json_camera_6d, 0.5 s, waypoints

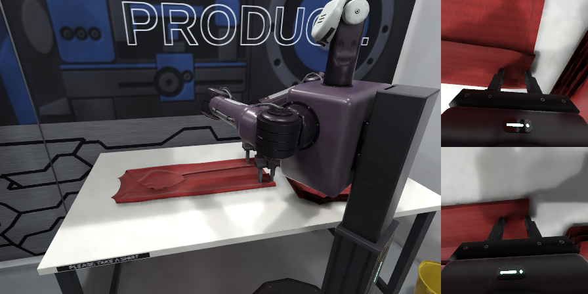R 169 73 1269, -1 91 41, 98 -8 19, 44. L 206 146 1099, -1 91 41, 98 -8 19, 44. Base. Camera 1400, 1 -91 -41
{"right": {"position": [0.169, 0.073, 1.269], "rotation": [-0.207, -0.405, 0.891, 0.978, -0.078, 0.191], "gripper": 0.044}, "left": {"position": [0.206, 0.146, 1.099], "rotation": [-0.210, -0.405, 0.890, 0.978, -0.080, 0.194], "gripper": 0.044}, "base": [0.000, 0.000, 0.000]}

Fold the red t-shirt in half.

{"right": {"position": [0.169, 0.077, 1.271], "rotation": [-0.207, -0.404, 0.891, 0.978, -0.079, 0.191], "gripper": 0.044}, "left": {"position": [0.206, 0.150, 1.101], "rotation": [-0.210, -0.405, 0.890, 0.978, -0.080, 0.194], "gripper": 0.044}, "base": [0.000, 0.000, 0.000]}
